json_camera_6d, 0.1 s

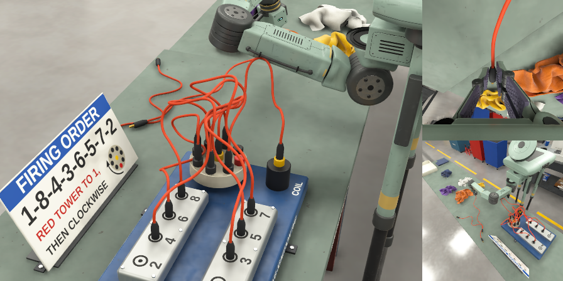R 219 -308 1898, 24 70 67, -52 -49 70, 15. Base. Camera 911, 0 -82 -57
{"arm": {"position": [0.219, -0.308, 1.898], "rotation": [-0.822, 0.516, -0.241, -0.515, -0.493, 0.701], "gripper": 0.015}, "base": [0.000, 0.000, 0.000]}

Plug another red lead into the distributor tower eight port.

{"arm": {"position": [0.208, -0.305, 1.878], "rotation": [-0.876, 0.426, -0.228, -0.445, -0.530, 0.722], "gripper": 0.000}, "base": [0.000, 0.000, 0.000]}
